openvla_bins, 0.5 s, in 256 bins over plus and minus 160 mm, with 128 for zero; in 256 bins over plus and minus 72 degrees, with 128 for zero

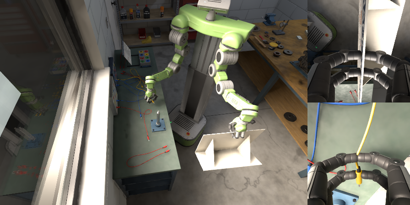R -24 -17 1542, 1 63 77, 81 -46 36, 0, tips 18 -5 129, 18 4 129, -18 10 128, -18 -10 129. L 539 206 1125, 1 63 77, 10 77 -63, 0, tips 18 13 129, 18 -2 128, -18 -2 129, -18 13 129. Base. Camera 1250, -1 -63 -78

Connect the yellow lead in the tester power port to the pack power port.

61 128 97 127 179 191 1 128 128 128 128 128 128 128 128 128 128 128 128 128 128 128 128 128 128 0 128 128 128 128 128 128 128 128 128 128 128 128 128 128 128
